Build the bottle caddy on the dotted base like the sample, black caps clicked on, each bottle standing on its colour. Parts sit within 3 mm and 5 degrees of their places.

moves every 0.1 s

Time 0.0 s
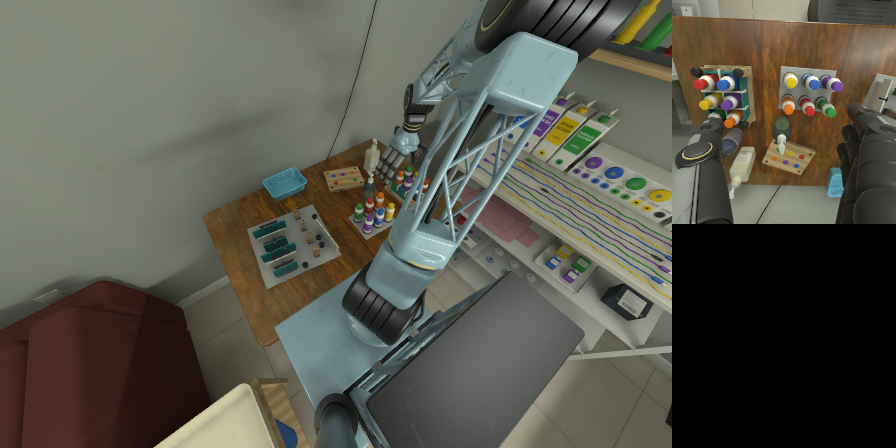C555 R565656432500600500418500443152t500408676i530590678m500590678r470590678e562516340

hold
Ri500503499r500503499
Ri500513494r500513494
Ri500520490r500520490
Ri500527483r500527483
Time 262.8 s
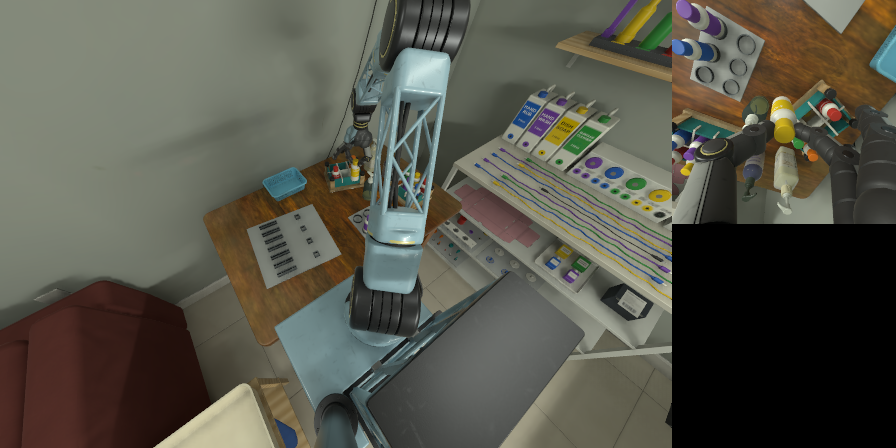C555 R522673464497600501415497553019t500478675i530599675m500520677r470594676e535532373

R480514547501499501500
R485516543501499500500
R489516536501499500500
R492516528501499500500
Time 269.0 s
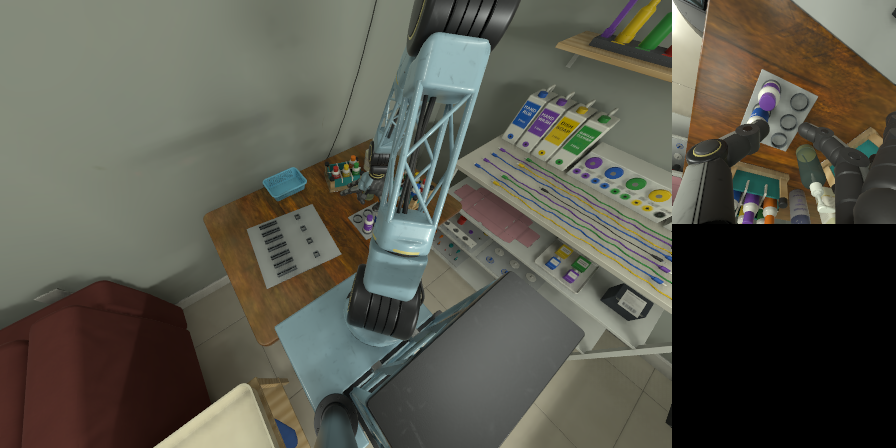C555 R537692411496600503418495557038t500468676i530625657m500529678r470625657e542520356

R507512473
R504512483
R502509492499500499500
R501505497
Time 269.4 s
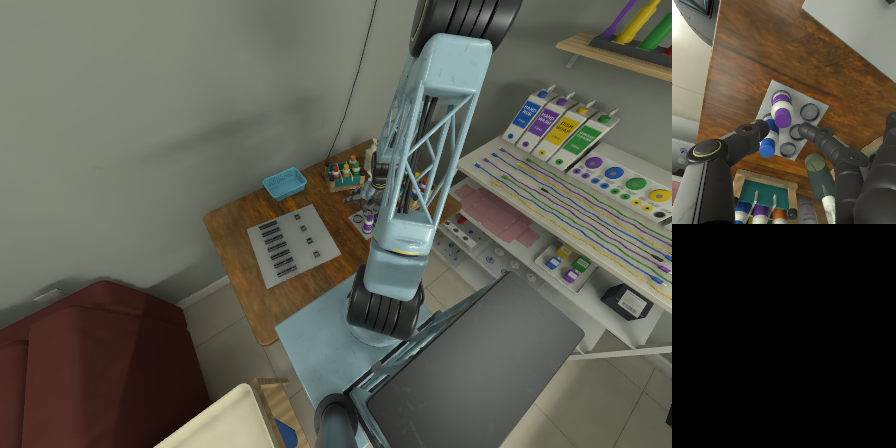C555 R539696404497600502418496557038t500468676i530625657m500529678r470625657e543521356

R500502500
hold
hold
hold
hold
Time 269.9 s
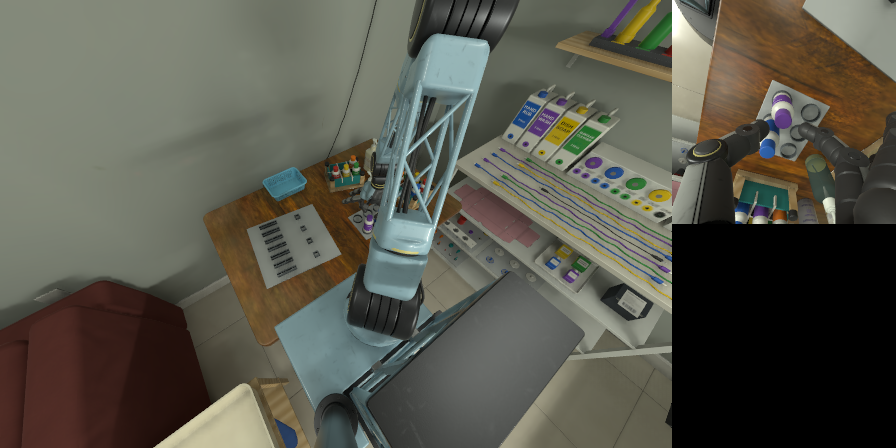C555 R539696404497600502418496557038t500468676i530625657m500529678r470625657e543521357

R500506500
R500512500
R500517499
R500517499
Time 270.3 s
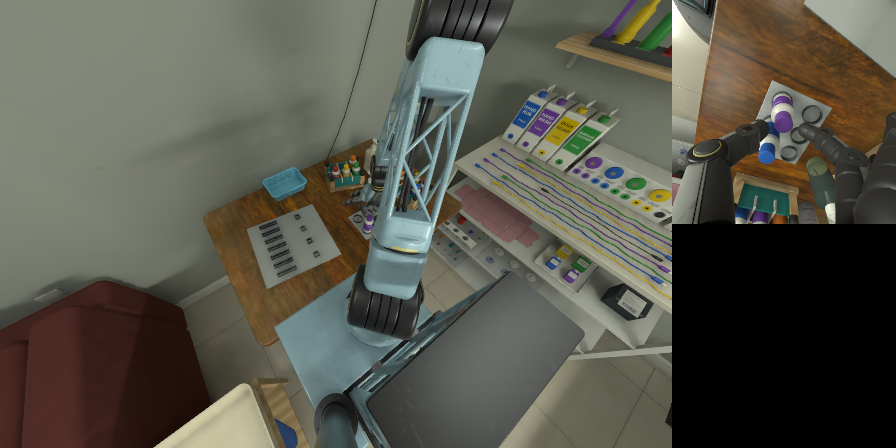C555 R539700404497600502418496557038t500468676i530625657m500529678r470625657e543524361

R499514499
R500509500
R500504500
hold
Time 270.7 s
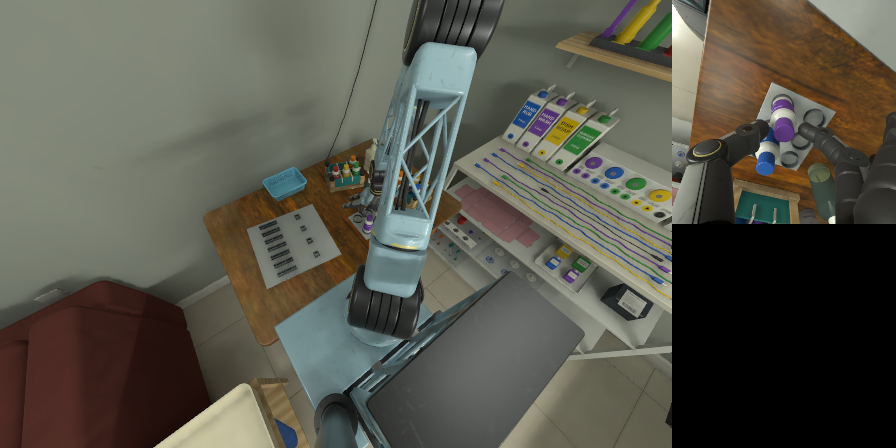C555 R539705404497600502418496557038t500468676i530625657m500529678r470625657e543526364

hold
R500500500t500501500m500498500
Rt500505500m500494500
hold
Rt500505500m500494500
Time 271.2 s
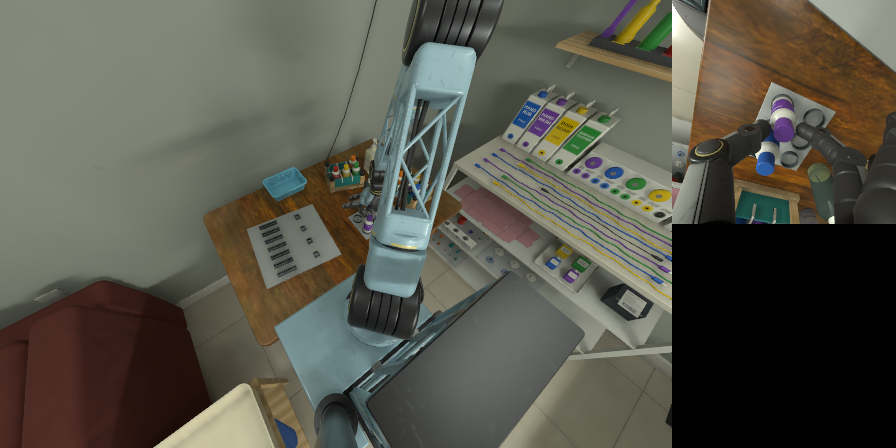C555 R539705404497600502418496557030t500472676i530625657m500525678r470625657e543526364

Rt500505500m500495500
Rt500505500
Rt500506498i500499501m500489496r500499501
Rt500519492i500493506m500469485r500494505
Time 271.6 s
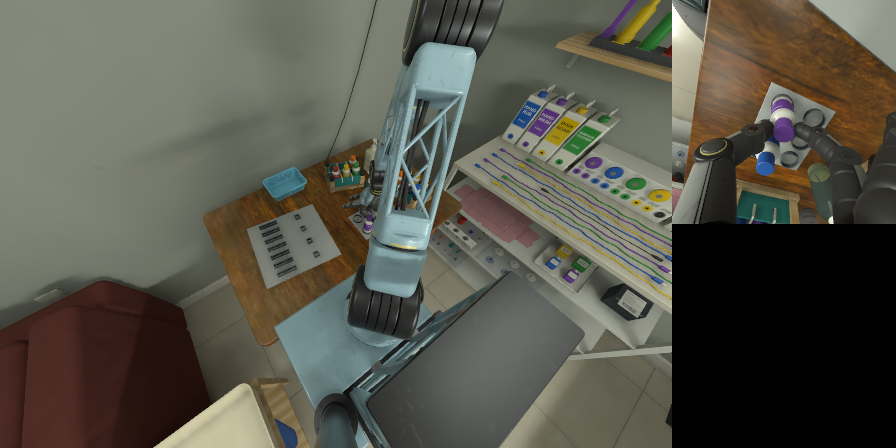C555 R539705404497600502418496557023t500475676i530625657m500522678r470625657e543526364

Rt500529486m500456474r500493506
Rt500525489i500492506m500461479r500492506
Rt500525489i500492506r500492506
Ri500492506r500492506
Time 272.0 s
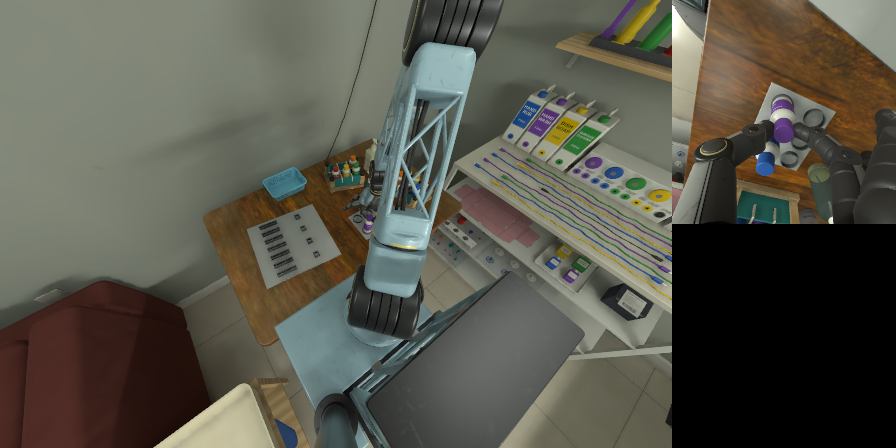C555 R539705404497600502418496557020t500477675i530615664m500520677r470615664e543526365

Ri500492505r500492505
Ri500492505r500492505
R500495500i500492505r500492505
R500487500i500492505r500492505
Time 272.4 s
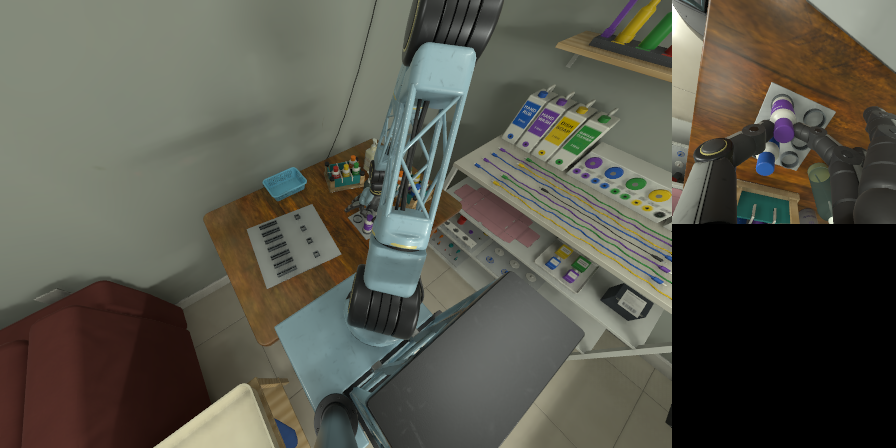C555 R539704404497600502418496557020t500477675i530605671m500520677r470606671e543526364

R499477505i500492504m500461480r500492504
R496471513r500493504
R492467525i500496502r500494503
R489465534500499500500i500496501
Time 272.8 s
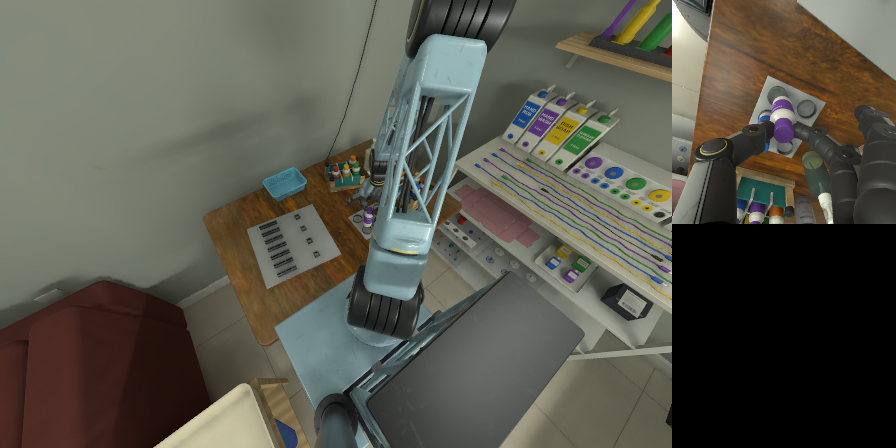C555 R537694409497600502418496557020t500477675i530597675m500520677r470597676e542521357

R488463541
R487464545500499500500
R486467547t500524490m500462481
R486469547500499500500
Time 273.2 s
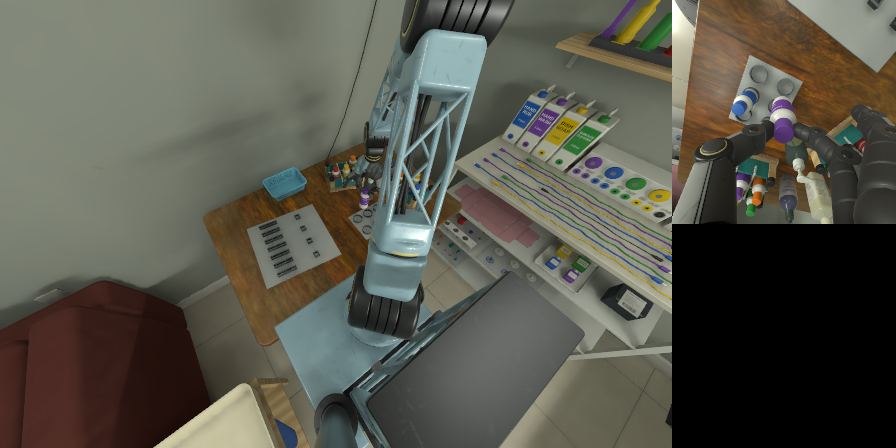C555 R532679427497600502417496556020t500477675i530594676m500520677r470595676e539519355

R486471548
R486471549500499500500
R485474550t500523490m500464482
R484476551500498500500
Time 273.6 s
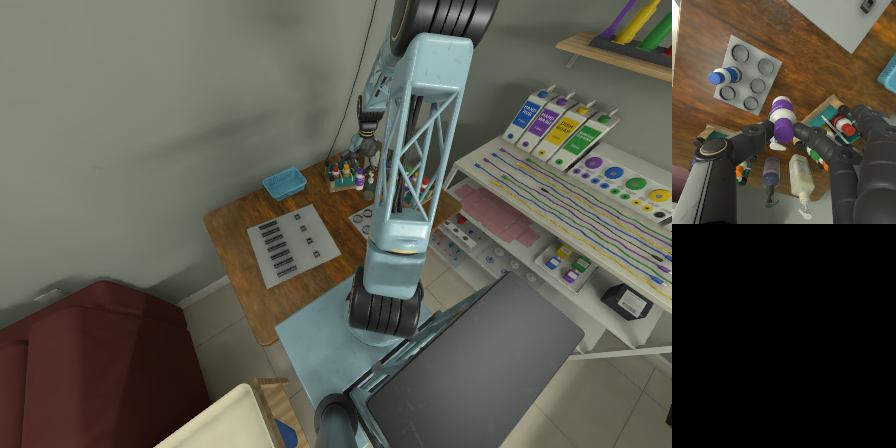C555 R526668446497600502417497555020t500477675i530594676m500520677r470595676e536521359

R485478551t500522491
R484480553m500465483
R484484553501499500500
R484488555
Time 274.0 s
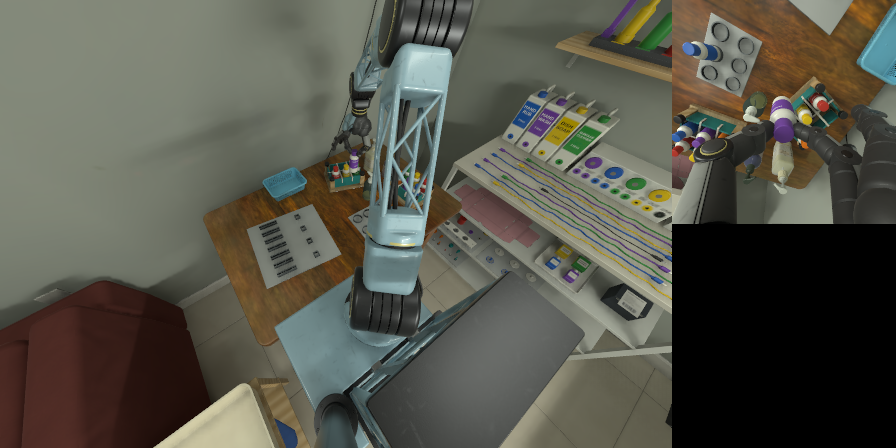C555 R520660467497600501416497554020t500477675i530594676m500520677r470595676e534529369

R484495555501499500500
R484502555501499500500
R484514552
R486526547501499500500
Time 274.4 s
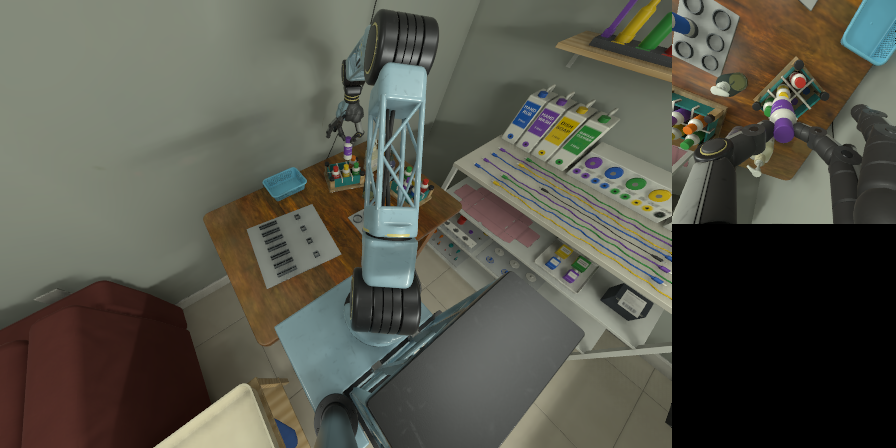C555 R514660489497600501415497553020t500477675i530594676m500520677r470595676e530543383

R489536537
R492542525501499500500
R496540514
R498535506
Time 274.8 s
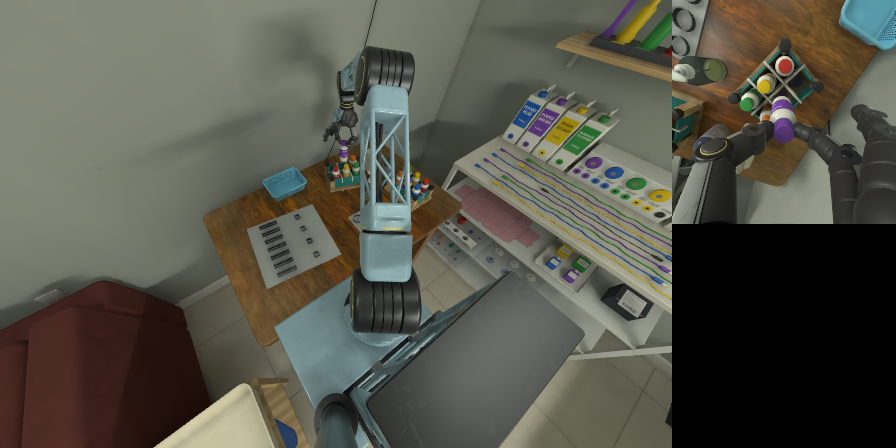C555 R510676500497600501414497552020t500477675i530594676m500520677r470595676e527560395

R500526503
R500519500
R500510500
hold
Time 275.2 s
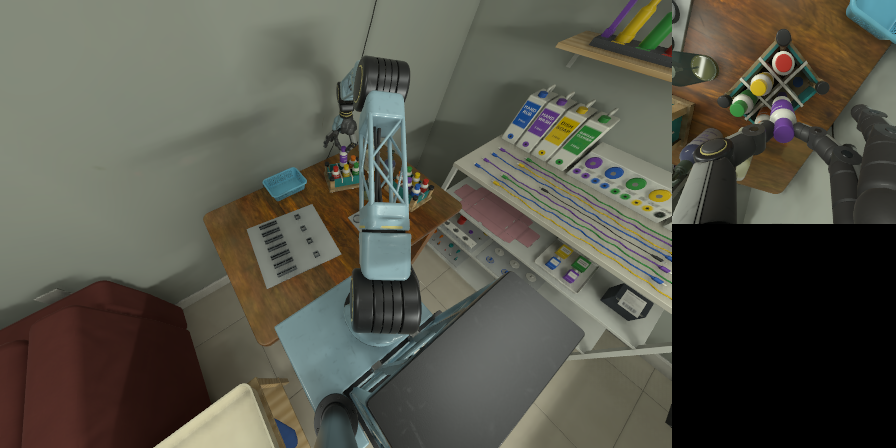C555 R510684501497600502414497552020t500477675i530594676m500520677r470595676e527564397

hold
hold
hold
R501508500500500501500
R501518501
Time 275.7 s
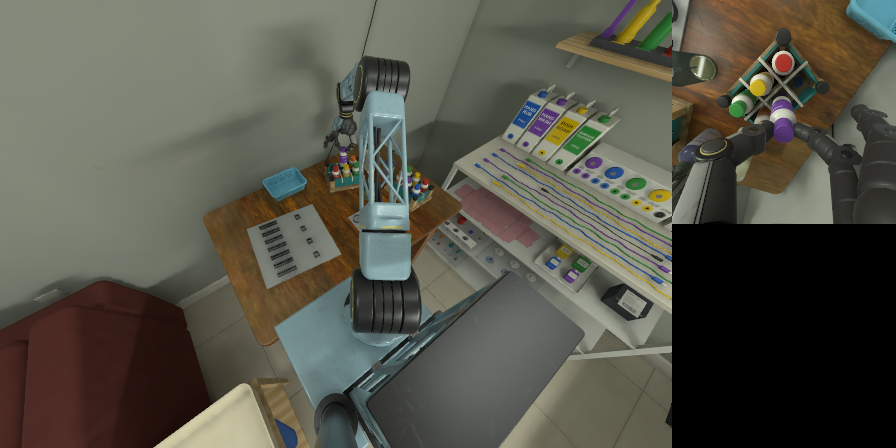C555 R510685501497600502414496552020t500477675i530594676m500520677r470595676e527564398

R501526501
R499526501
R499526499500500500500
R500525499
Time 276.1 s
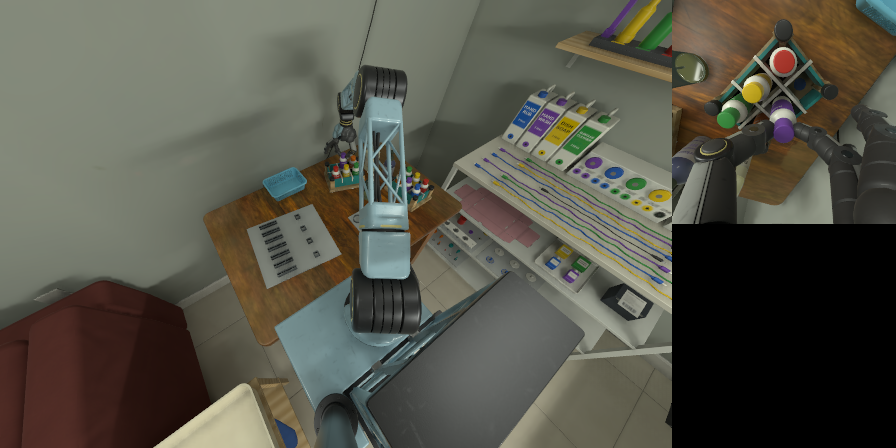C555 R510696501496600501414496552020t500477675i530594676m500520677r470595676e527570401

R501521500
R500514500
R500506500
hold
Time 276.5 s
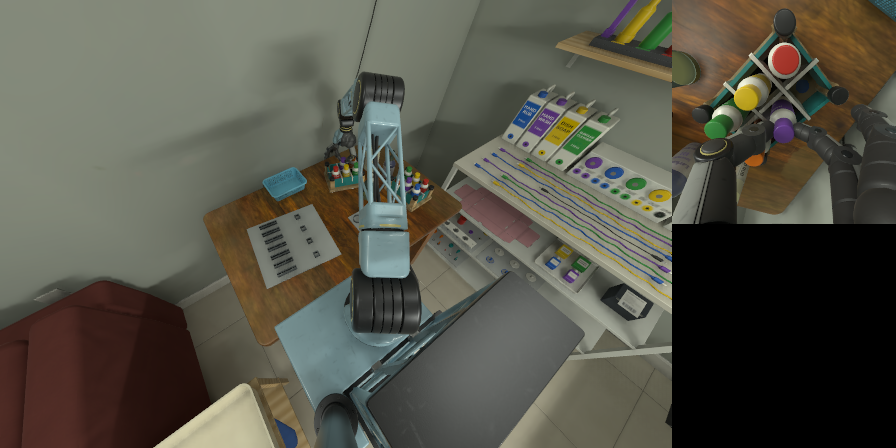C555 R510702502496600501414496552020t500477675i530594676m500520677r470595676e527574402

R500501499
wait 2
Rt500511496m500481493
R500501500t500499500m500499500
Rm500501500
hold
Rt500499500
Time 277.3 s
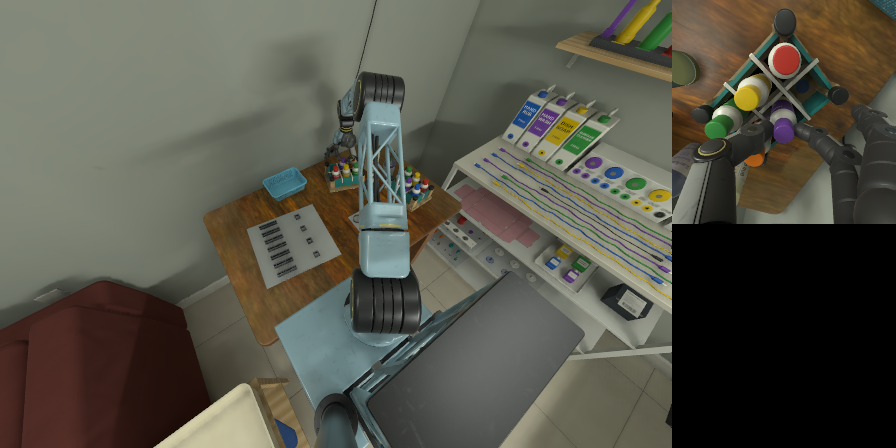C555 R510702502496600502414496552024t500475675i530594676m500522678r470595676e527574402

Ri500502499m500501500r500502499
Rt500496500i500504498m500504500r500504498
Rt500495500m500505500
Rt500497500i500504498m500503500r500504498
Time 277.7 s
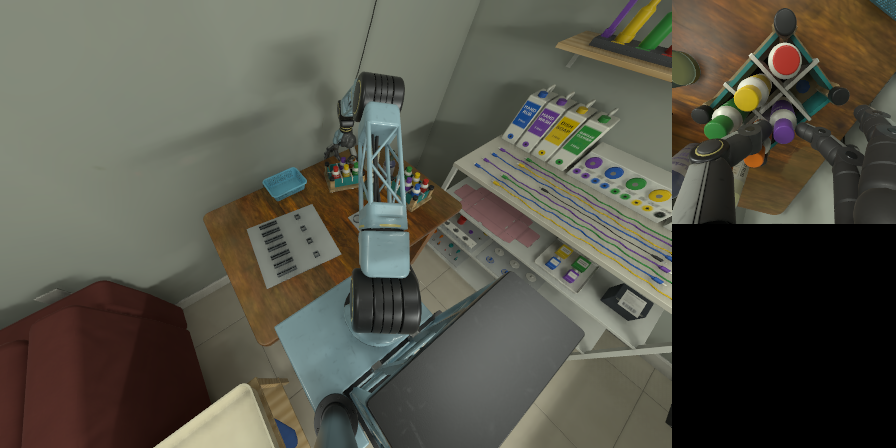C555 R510702501496600501414496552032t500471675i530597674m500526678r470598675e527574402

Ri500515492m500502500r500514492
R500495500i500516491r500518489
R500486500i500519488r500518488
R500479497t500498501i500514490m500503500r500513490
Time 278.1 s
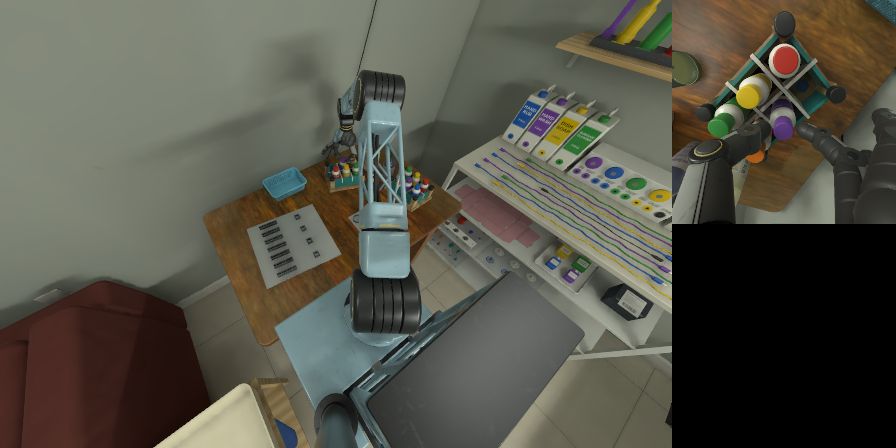C555 R510699501496600502414496552033t500471675i530617663m500527678r470617663e527572402

R500476492r500508493
R501479480i500505496m500502500r500505496
R503482465500501500500t500498500
R506486451t500499500i500502498r500501499
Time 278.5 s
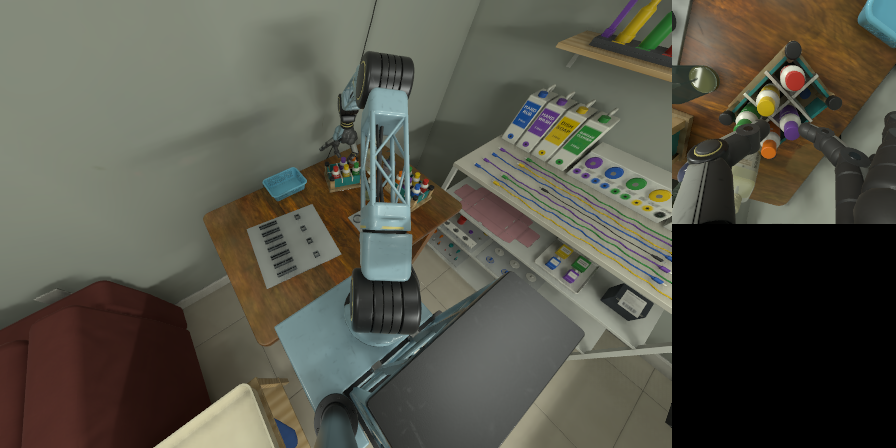C555 R511691492496600502415496552038t500469676i530624658m500530678r470625657e528561396

R509489444499501500500
R513492442499501500500r500501499
R516494443r500504496
R518495443499501500500
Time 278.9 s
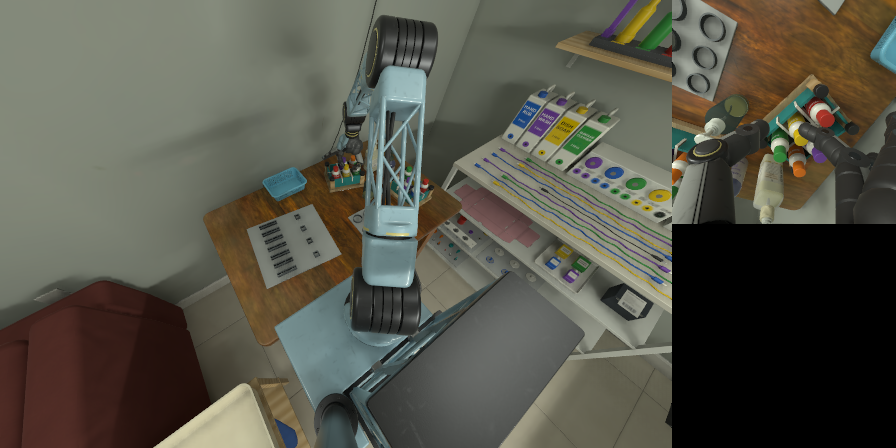C555 R516688469496600503415496553038t500468676i530624657m500530678r470622659e531543384

R520497444499502500500
R524499445r500504496
R526500446499501500500
R528501447499501500500
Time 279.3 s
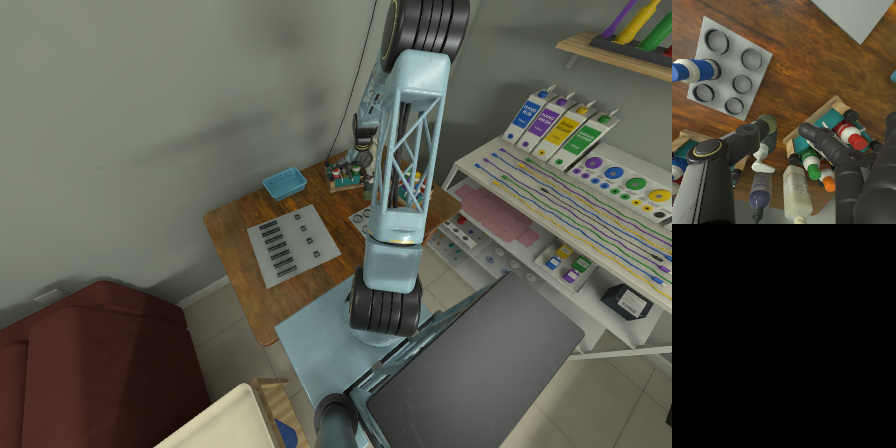C555 R526688447496600503416495555038t500468676i530624657m500530678r470622660e536532372

R530503448
R532504450499501500500
R535505452499502500500
R535506456
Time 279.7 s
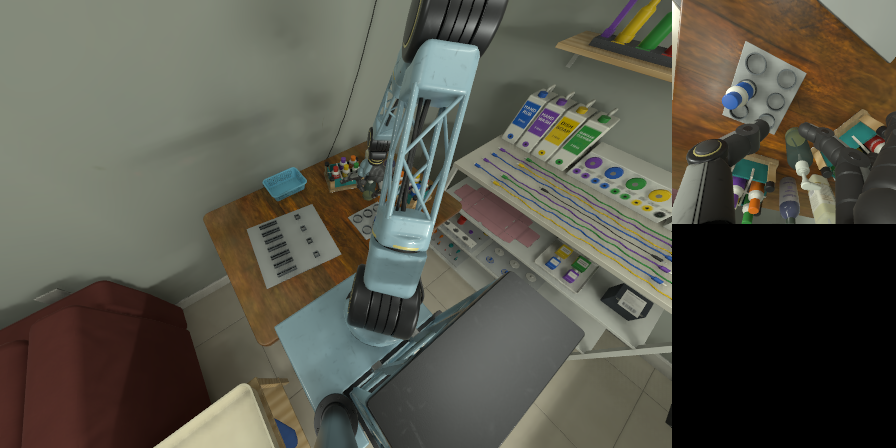C555 R539690427496600503418496556038t500468676i530624657m500530678r470622660e543525362

R534508460
R530510468
R525512475
R518512483500501499500
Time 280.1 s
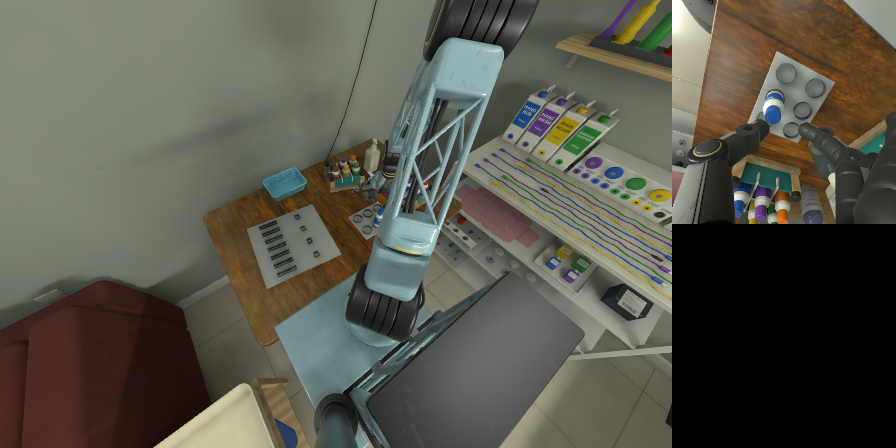C555 R550694415496600502418496557038t500468676i530624657m500530678r470622660e550523358

R511510490
R505507496
R502504499
hold
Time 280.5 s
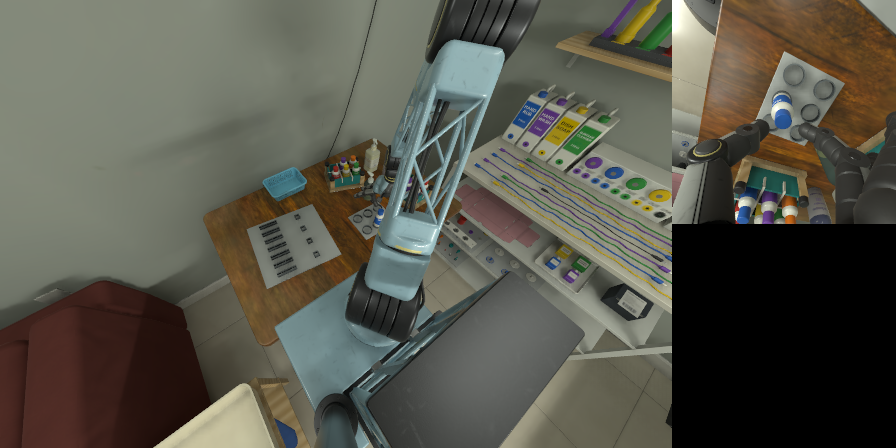C555 R553696413497600503418496557038t500468676i530624657m500530678r470622660e551524359

hold
hold
hold
R500506500
R500513500
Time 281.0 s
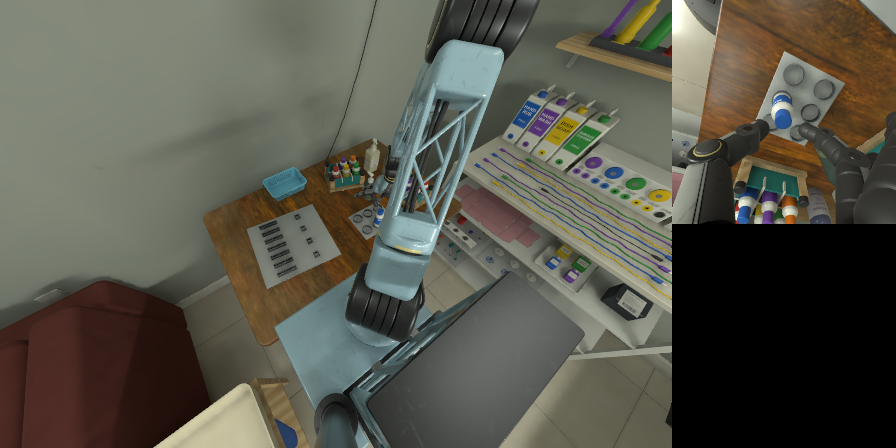C555 R553697413497600503418496557038t500468676i530624657m500530678r470622660e551524360

R501518500
R501517500
R500513500
R499509500
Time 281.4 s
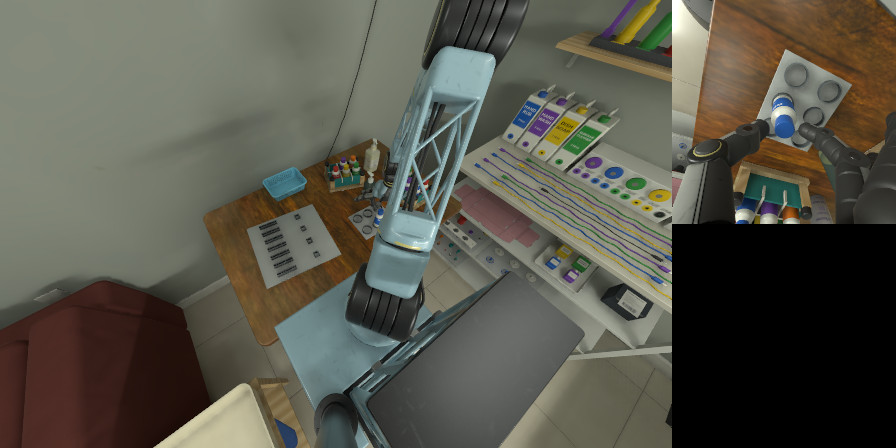C555 R553703413497600502418496557038t500468676i530624657m500530678r470622660e553529365

R499505500
hold
hold
Rt500502500m500498500r500503497
Rt500505500m500495500
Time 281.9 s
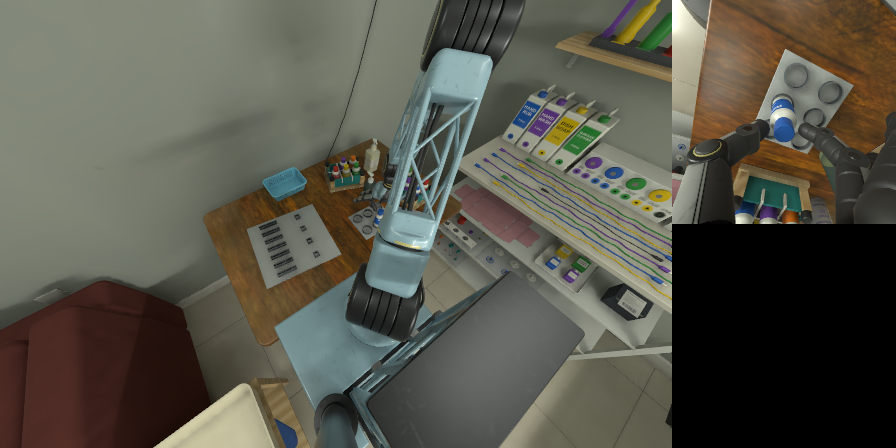C555 R553705413497600502418496557037t500469676i530624657m500529678r470622660e553529366

Rt500505500
Rt500505500m500495500
Rt500505500m500495500
Rt500502500m500499500
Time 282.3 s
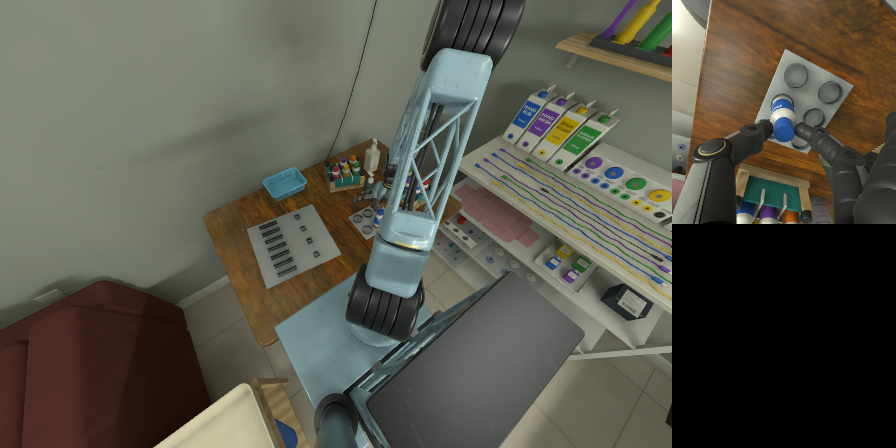C555 R553705413497600503418496557026t500474676i530624657m500523678r470621660e553529366

Rt500509497i500497503m500486495r500502498
Rt500522491i500495504m500468485r500499501
Rt500533484i500493506m500453473r500496504
Ri500492506r500493505
